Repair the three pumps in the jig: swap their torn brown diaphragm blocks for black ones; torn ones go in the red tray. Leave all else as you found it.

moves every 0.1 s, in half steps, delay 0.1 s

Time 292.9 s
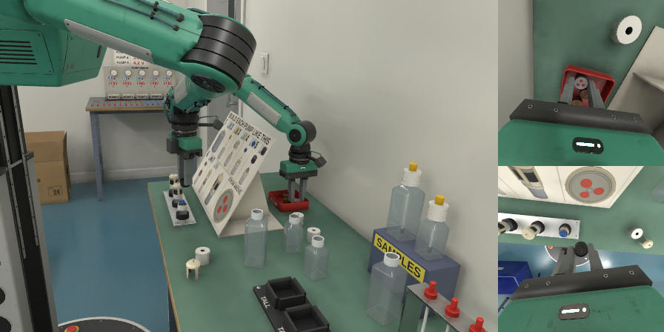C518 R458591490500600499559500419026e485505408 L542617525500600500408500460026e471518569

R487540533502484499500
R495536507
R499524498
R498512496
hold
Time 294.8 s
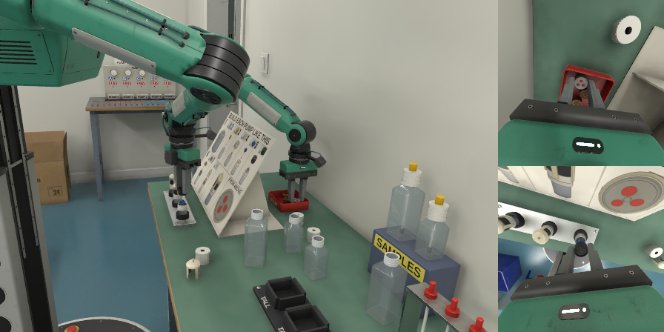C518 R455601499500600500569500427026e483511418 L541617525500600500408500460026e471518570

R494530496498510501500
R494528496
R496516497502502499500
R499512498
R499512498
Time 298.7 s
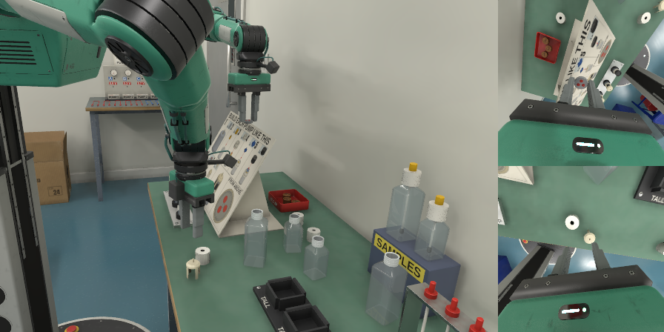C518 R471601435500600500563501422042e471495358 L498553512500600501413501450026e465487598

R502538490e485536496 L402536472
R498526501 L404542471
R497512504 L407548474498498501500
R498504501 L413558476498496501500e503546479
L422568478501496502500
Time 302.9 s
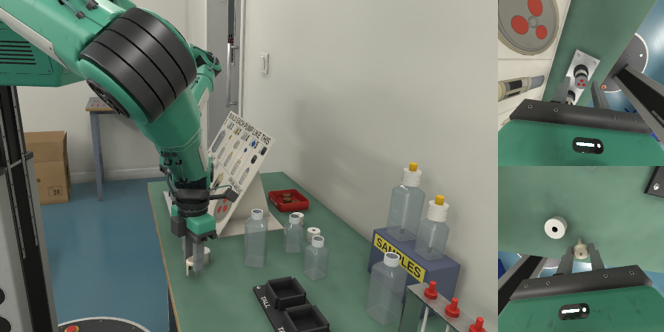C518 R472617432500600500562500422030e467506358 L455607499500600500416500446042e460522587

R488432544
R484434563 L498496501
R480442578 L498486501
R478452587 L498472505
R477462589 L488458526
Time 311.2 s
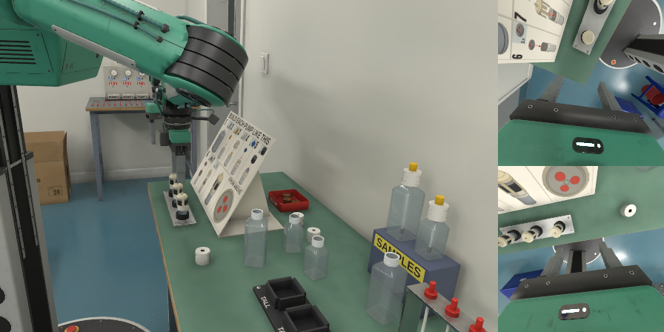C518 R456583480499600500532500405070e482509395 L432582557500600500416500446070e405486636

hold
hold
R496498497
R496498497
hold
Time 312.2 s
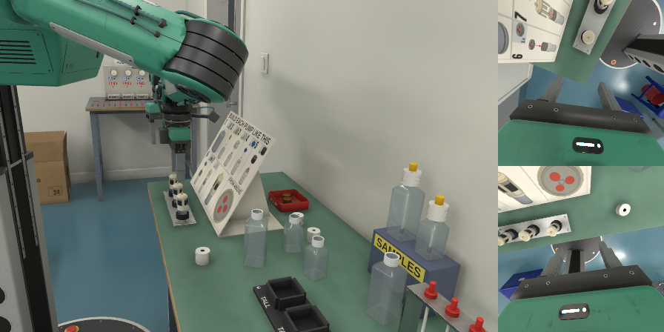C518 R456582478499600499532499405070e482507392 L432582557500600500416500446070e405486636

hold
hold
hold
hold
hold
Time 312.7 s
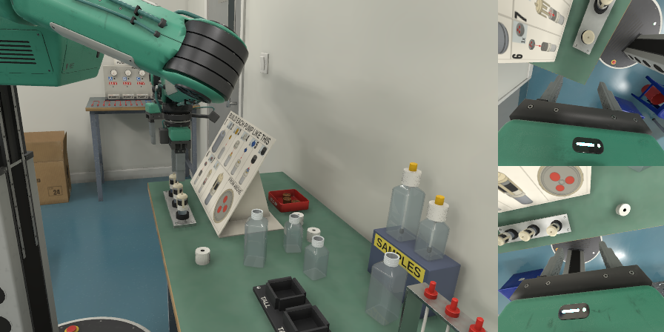C518 R456582478499600499532499405070e482507392 L432582557500600500416500446070e405486636

done
